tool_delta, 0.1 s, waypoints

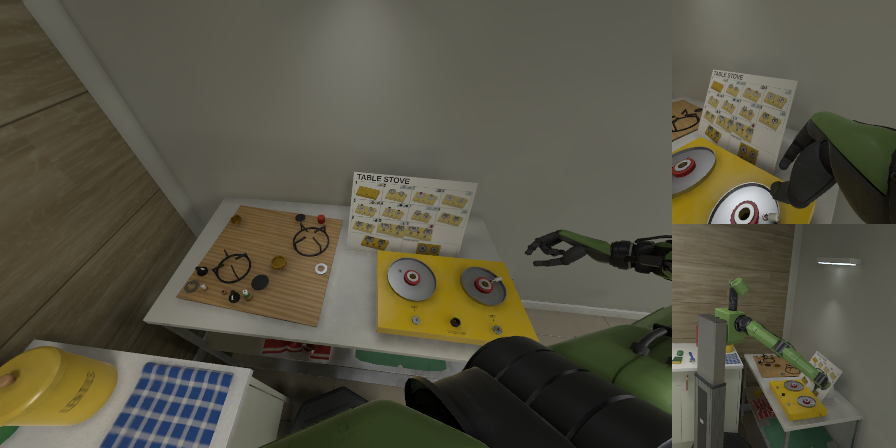R 548 521 346, -58 81 1, -13 -10 99, 9, tips 15 30 124, 15 63 125, 6 44 74, -10 40 66. Base. Head -18 48. Camera 1585, 0 74 67, 100 0 0

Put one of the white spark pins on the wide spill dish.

R491499513500499499499t500500500i500500500m500500500r500500499 B500500500 E501500
